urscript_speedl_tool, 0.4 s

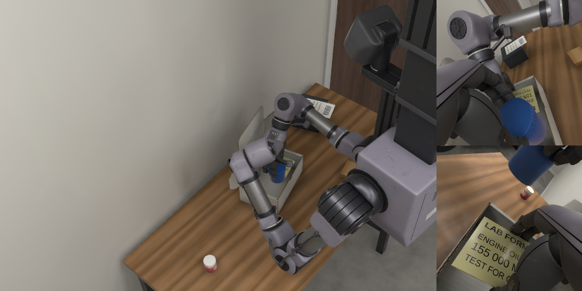R 76 1582 1287, -5 100 2, -51 -1 -86, 66, tips 15 8 124, 25 92 125, 5 85 125, -12 42 56, -28 40 51. L 74 1459 1175, 4 100 3, -26 4 -96, 47, tips 15 -13 125, 23 -76 125, 5 -74 125, -12 -43 56, -28 -40 51. Base. Camera 1702, -6 75 66, 100 8 0

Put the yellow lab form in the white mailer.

speedl(in_tool([-0.001, 0.008, 0.002, 0.01, 0.09, -0.02]), a=5) # right
rq_move(119) # right
set_thumb([0.000, 0.000, 0.000]) # right
set_index([0.000, 0.000, 0.000]) # right
set_middle([0.000, 0.000, 0.000]) # right
set_ring([0.000, 0.000, 0.000]) # right
set_little([0.000, 0.000, 0.000]) # right
speedl(in_tool([0.000, 0.000, 0.003, 0.00, 0.00, 0.00]), a=5) # left
rq_move(171) # left
set_thumb([0.000, 0.000, 0.000]) # left
set_index([0.000, 0.000, 0.000]) # left
set_middle([0.000, 0.000, 0.000]) # left
set_ring([0.000, 0.000, 0.000]) # left
set_little([0.000, 0.000, 0.000]) # left
set_base([0.000, 0.000, 0.000])
